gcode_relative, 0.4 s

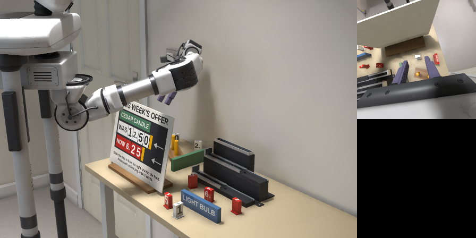R 507 341 245, -47 -34 -81, -58 81 -1, 42. Base. Camera 617 -1460 753, -3 95 -31, 100 3 0

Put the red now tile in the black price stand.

G91 G1 X-26.7 Y52.5 Z-72.8
